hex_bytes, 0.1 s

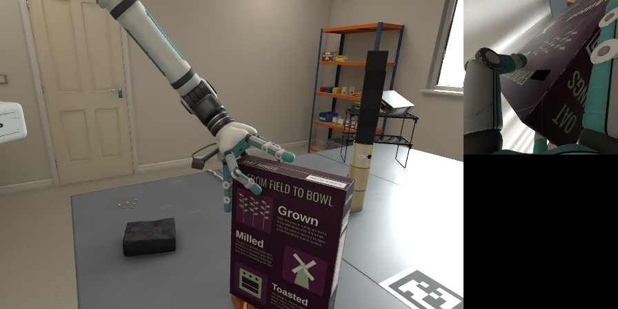R 80 245 571, 62 65 -44, 58 1 82, 71, tips 0 -44 147, 107 -35 135, 25 35 147, -26 35 147, -97 -32 142. Camera 607, 1 31 95, 100 -2 0

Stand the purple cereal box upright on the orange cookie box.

7FC8037C78008008008428007D27FE81E8017F58248298017EB8298017C97EE7D3
